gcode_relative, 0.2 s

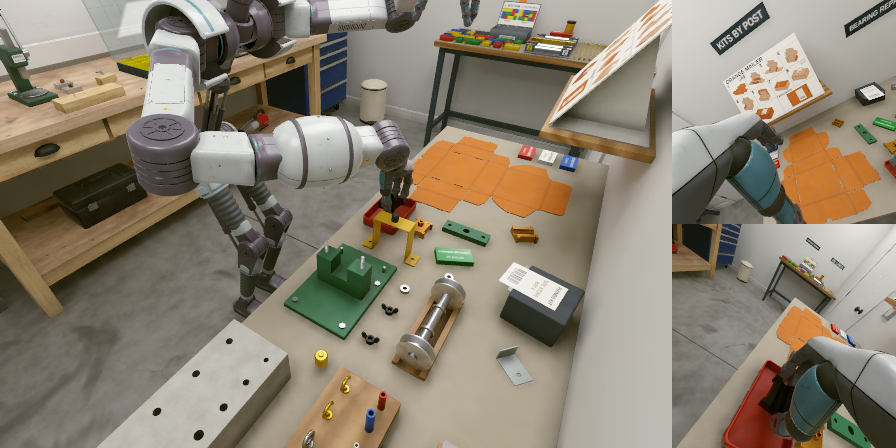R 668 -167 59, 2 -1 -100, 16 99 0, 49, tips 20 22 153, 34 93 155, 9 90 154. L 659 164 462, 0 0 -100, -100 0 0, 119, tips 22 14 152, 30 -130 154, 6 -130 154. Base. Camera 875 -1007 656, -32 71 -63, 91 42 0

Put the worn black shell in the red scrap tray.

T1 G91 G1 X0.9 Y-0.2 Z-6.2 A0.8 B2.0 C-0.1 S34.7
